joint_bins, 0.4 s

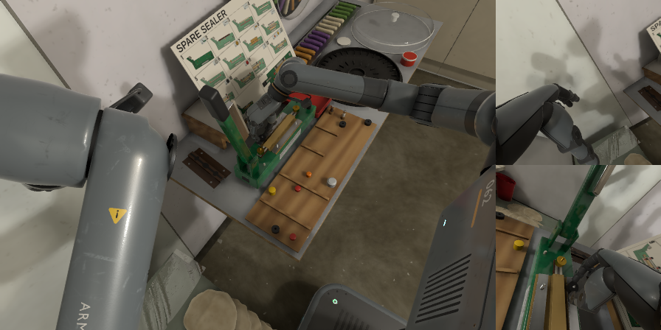R joints 20 45 -17 87 77 -65 -45, 593 -290 933, 2 5 -100, 56 83 6, 8, tips 17 29 123, 25 62 125, 6 45 63, -14 42 57. L joints 65 63 -35 118 65 -97 59, 583 167 1312, 0 0 -100, -100 0 0, 96, tips 17 13 122, 29 -106 123, 6 -107 125, -18 -107 121. Torso joints 782. Base. Camera 265 214 1660, 34 -44 -83, -85 -53 -7

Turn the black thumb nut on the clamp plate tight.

139 127 125 114 142 115 100 36 128 125 128 128 131 128 128 128 128 128 128 128 128 127 127 127 128 128 128 255 128 128 128 128 128 128 128 128 128 128 128 128 128 128 128 128
